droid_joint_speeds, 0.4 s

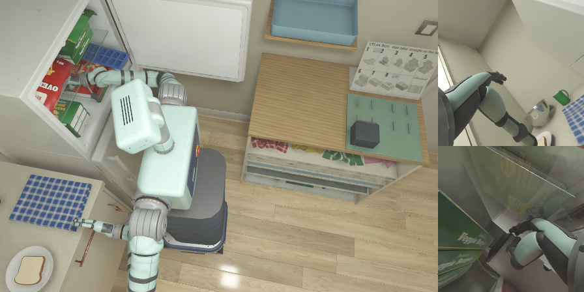R joints 16 49 -5 103 52 -18 12, 571 -325 1237, 79 26 -55, 54 14 83, 37, tips 18 37 68, 20 83 106, 3 90 104. L joints 1 64 -65 137 73 91 -101, 317 227 1115, 88 1 -47, -47 0 -88, 81, tips 13 26 94, 17 -104 94, 4 -104 95. Torso joints 438. Base. Camera -232 382 2250, 5 -44 -90, -100 -10 -1

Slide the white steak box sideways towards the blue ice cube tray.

[0.15, -0.10, -0.06, -0.13, -0.03, -0.03, 0.01, 0.52, 0.000, 0.000, 0.000, 0.000, 0.000, 0.000, 0.005, -0.005, 0.008, 0.00, 0.00, 0.00, 0.00, 0.00, 0.00, 0.00, 0.00, 0.000, 0.000, 0.000, 0.000, 0.000, 0.000, 0.000, 0.000, 0.000, 0.000, 0.000, 0.000, 0.000]
